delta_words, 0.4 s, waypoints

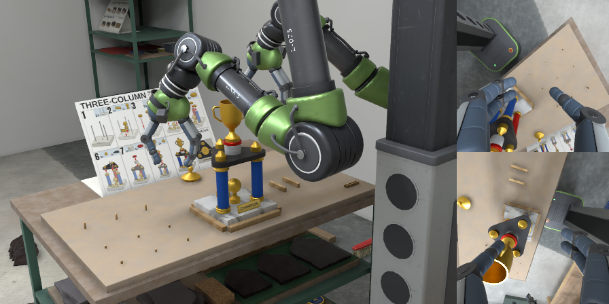R 77 329 1327, 0 100 0, 82 0 -57, 91, tips 0 -55 145, 12 53 147, -12 53 147. L -136 394 1135, 0 100 0, -98 0 17, 53, tips 0 36 146, 12 -35 147, -12 -34 147. Base. Camera 638, -1 32 95, 100 4 0

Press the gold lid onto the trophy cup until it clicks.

R left 24 up 1 away 26 ccw 2 close 1t500501500i500500500m500500500 L right 0 close 1t500501500i500499500m500500500 B500500500
